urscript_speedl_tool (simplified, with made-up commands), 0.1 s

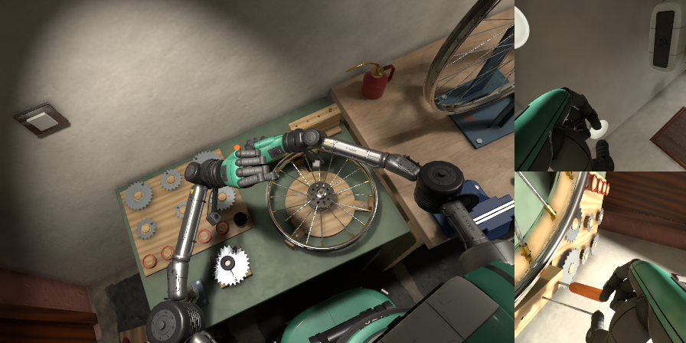R -134 1040 536, -60 50 62, -72 0 -69, 6, tips 18 31 107, 18 62 108, 6 44 74, -10 40 66, -21 39 59. L -33 712 297, 100 -4 2, 3 93 37, 6, tips 18 -32 106, 18 -62 108, 6 -43 74, -10 -40 66, -21 -39 60. Base. Camera 1181, -10 91 39, 99 11 0

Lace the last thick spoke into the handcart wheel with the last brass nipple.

right: speedl(in_tool([0.003, -0.003, 0.067, 0.00, 0.00, 0.00]), a=5)
right: rq_move(238)
right: set_thumb([0.000, 0.000, 0.000])
right: set_index([0.000, 0.000, 0.000])
right: set_middle([0.000, 0.000, 0.000])
right: set_ring([0.000, 0.000, 0.000])
right: set_little([0.000, 0.000, 0.000])
left: speedl(in_tool([0.000, 0.000, 0.000, 0.00, 0.00, 0.00]), a=5)
left: rq_move(238)
left: set_thumb([0.000, 0.000, 0.000])
left: set_index([0.000, 0.000, 0.000])
left: set_middle([0.000, 0.000, 0.000])
left: set_ring([0.000, 0.000, 0.000])
left: set_little([0.000, 0.000, 0.000])
set_base([0.000, 0.000, 0.00])
